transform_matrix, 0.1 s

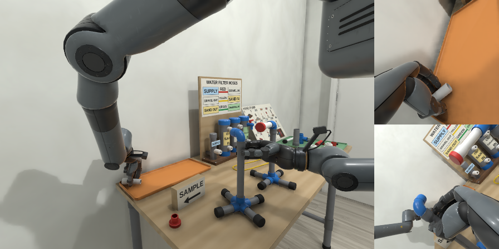R 328 188 186, -17 99 0, 99 17 0, 14, tips 17 31 123, 25 61 124, 6 61 124, -14 61 121. L 503 582 22, 2 15 -99, -100 7 -1, 33, tips 17 -22 124, 26 -71 125, 6 -72 124, -13 -40 66. Camera -173 343 351, 99 1 -16, 1 -100 -4
right matrix: -0.003 0.986 -0.169 0.328 0.003 0.169 0.986 0.188 1.000 0.002 -0.003 0.186; gripper: 0.014; thumb: 0.017 0.031 0.123; index: 0.025 0.061 0.124; middle: 0.006 0.061 0.124; ring: -0.014 0.061 0.121
left matrix: -0.070 -0.997 0.017 0.503 -0.985 0.072 0.154 0.582 -0.155 -0.006 -0.988 0.022; gripper: 0.033; thumb: 0.017 -0.022 0.124; index: 0.026 -0.071 0.125; middle: 0.006 -0.072 0.124; ring: -0.013 -0.040 0.066

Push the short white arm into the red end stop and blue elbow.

right matrix: 0.004 0.986 -0.168 0.328 0.008 0.168 0.986 0.188 1.000 -0.005 -0.008 0.183; gripper: 0.000; thumb: 0.023 0.074 0.100; index: 0.023 0.034 0.112; middle: 0.006 0.046 0.117; ring: -0.013 0.054 0.118
left matrix: -0.070 -0.997 0.015 0.503 -0.985 0.071 0.155 0.582 -0.155 -0.004 -0.988 0.020; gripper: 0.026; thumb: 0.017 -0.028 0.123; index: 0.026 -0.066 0.125; middle: 0.006 -0.068 0.124; ring: -0.013 -0.041 0.065
